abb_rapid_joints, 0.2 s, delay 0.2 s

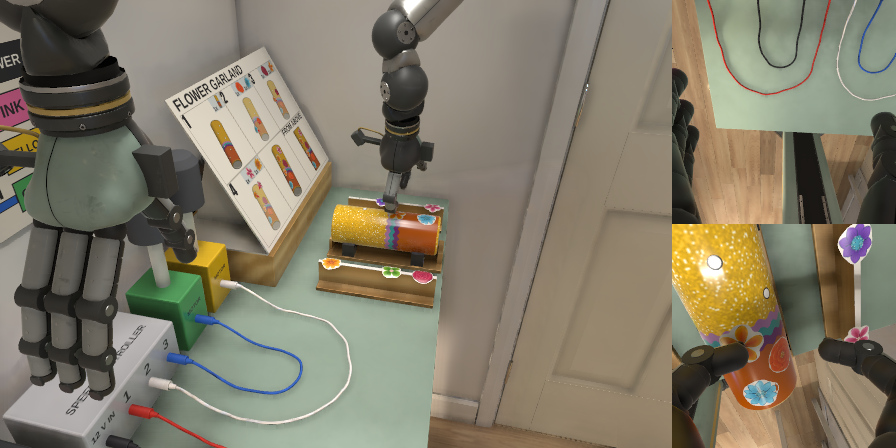R joints 73 62 -114 102 -60 -25 -134, 399 -429 116, 0 -21 -98, -13 -97 21, 47, tips 0 -34 131, 23 100 132, 0 31 132, -23 99 132. L joints 101 30 -114 98 -70 7 -113, 537 158 307, 0 0 -100, 0 -100 0, 126, tips 0 76 145, 23 -74 147, 0 -74 147, -23 -74 147. Torso joints 944. Base. Camera 310 404 556, 21 -83 -52, -97 -25 0
T_ROB_R: MoveAbsJ [73.1,62.5,-114.4,101.8,-60.2,-25.0,-133.7], vmax, fine, tool0;
T_ROB_R: g_MoveTo 46.8;
T_ROB_R: Set_thumb [0.0,-33.6,131.0];
T_ROB_R: Set_index [23.0,99.5,131.9];
T_ROB_R: Set_middle [0.0,30.9,131.8];
T_ROB_R: Set_ring [-23.0,99.1,132.3];
T_ROB_L: MoveAbsJ [101.3,29.8,-114.1,97.9,-70.5,7.1,-112.6], vmax, fine, tool0;
T_ROB_L: g_MoveTo 126.1;
T_ROB_L: Set_thumb [0.0,75.8,144.9];
T_ROB_L: Set_index [23.0,-74.1,146.5];
T_ROB_L: Set_middle [0.0,-74.1,146.5];
T_ROB_L: Set_ring [-23.0,-74.1,146.5];
Set_torso [944.4];
Set_base [0.0,0.0,0.0];

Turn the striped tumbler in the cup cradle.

T_ROB_R: MoveAbsJ [72.0,65.3,-110.3,103.0,-61.2,-23.1,-100.8], vmax, fine, tool0;
T_ROB_R: g_MoveTo 78.9;
T_ROB_R: Set_thumb [0.0,-50.5,144.7];
T_ROB_R: Set_index [23.0,103.5,128.0];
T_ROB_R: Set_middle [0.0,49.2,146.7];
T_ROB_R: Set_ring [-23.0,102.6,128.9];
T_ROB_L: MoveAbsJ [101.2,29.8,-114.1,97.9,-70.4,7.1,-112.7], vmax, fine, tool0;
Set_base [0.0,0.1,0.0];
